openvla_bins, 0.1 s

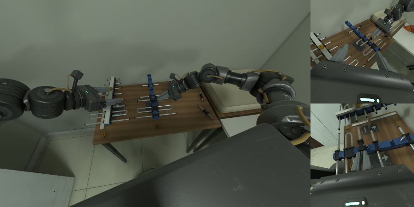R 28 -32 659, -81 43 40, -12 -79 60, 6. L -187 -38 485, 59 -17 79, 72 55 -42, 80. Base. Head -21 53. Camera 684, 0 -60 -80

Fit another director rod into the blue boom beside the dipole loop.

128 128 128 128 128 128 1 128 128 128 128 128 128 186 128 128 128 128 128
